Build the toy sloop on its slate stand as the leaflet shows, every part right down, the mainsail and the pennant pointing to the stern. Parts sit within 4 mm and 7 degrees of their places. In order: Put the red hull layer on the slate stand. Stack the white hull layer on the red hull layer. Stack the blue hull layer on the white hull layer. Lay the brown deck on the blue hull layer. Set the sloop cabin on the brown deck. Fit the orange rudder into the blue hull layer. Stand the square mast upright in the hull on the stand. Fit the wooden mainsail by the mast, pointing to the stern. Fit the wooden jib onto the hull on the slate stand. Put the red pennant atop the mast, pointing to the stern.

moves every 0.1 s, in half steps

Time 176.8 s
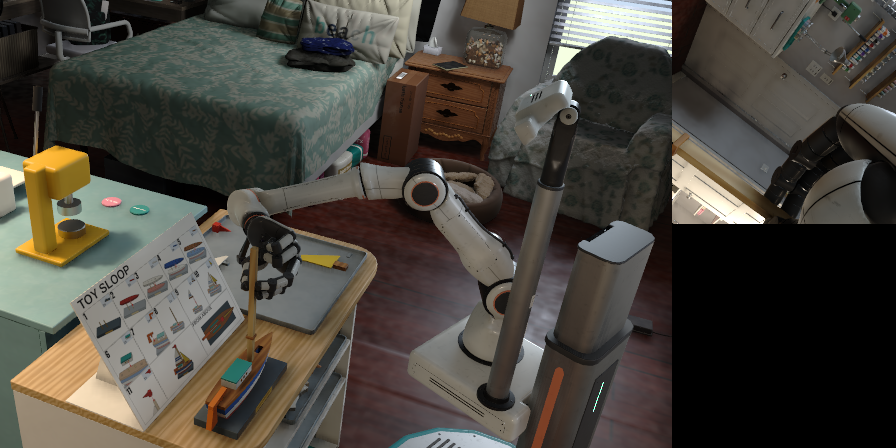C528 R476701546469500405595506469007t521552676i533581677m509580678r486561579l469560573e565668615

hold
R502498500
hold
R502500500
R504510499500502500500
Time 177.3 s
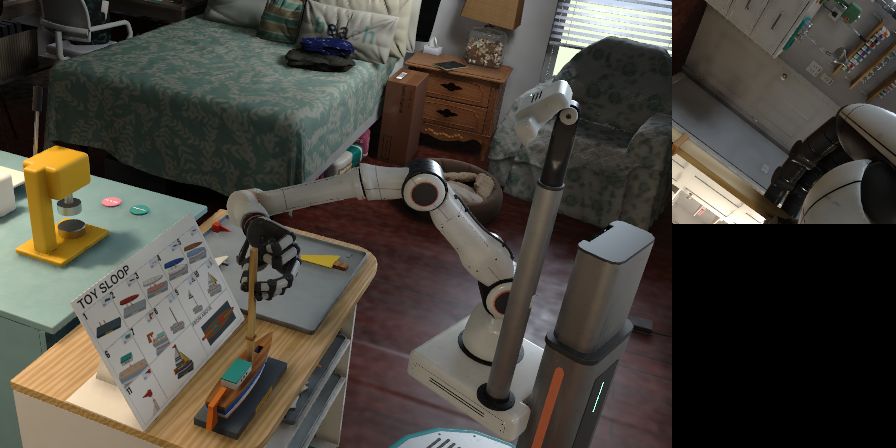C528 R476702546469500405595506469007t521552676i533581677m509580678r486561579l469560573e565668615

R504522499
R504528501
R502528500
R502524500500502500500
R502518500t499513496i500493498
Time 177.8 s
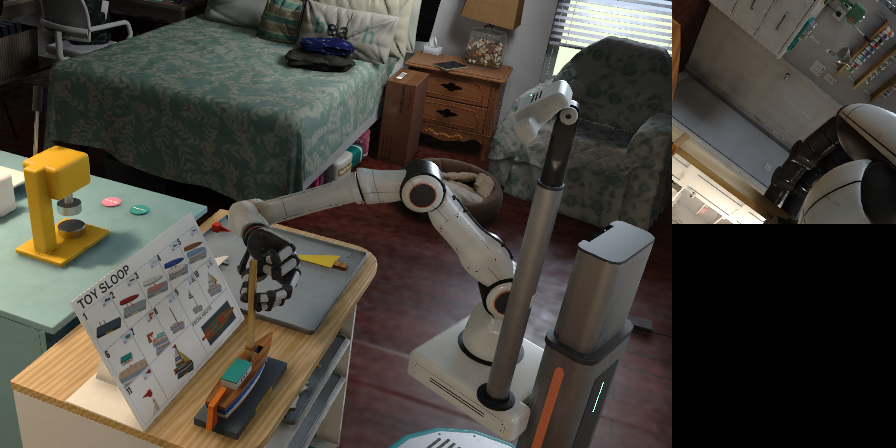C528 R476708546468500405595506468007t521552676i533581677m509580678r486561579l469560573e564669615

R504508501
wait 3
Rt500507498i499497499m500496498
Rt501500500i499500500m500499500
Rt500499500i500501500m500501500
Rt500499500i501502500m500502500
